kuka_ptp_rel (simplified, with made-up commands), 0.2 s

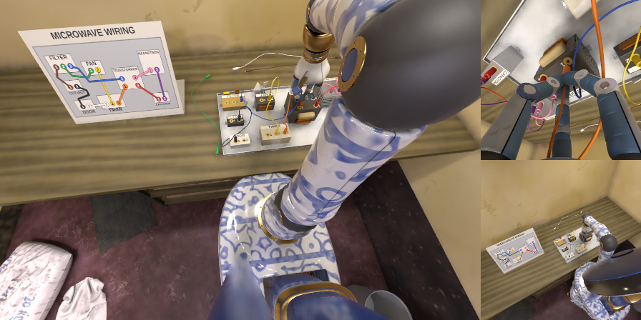R joints -13 3 -26 114 -9 61 -29, 408 -122 989, 1 -17 -99, 94 34 -5, 0, tips 0 -3 148, 11 6 146, -5 7 149. Torso joints 454. Base. Head -7 66. Camera -1 144 1455, 41 -5 -91, -12 -99 0

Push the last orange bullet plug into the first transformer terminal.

PTP_REL {A1 -0.08, A2 -0.05, A3 0.08, A4 0.47, A5 -0.08, A6 -0.40, A7 0.26}
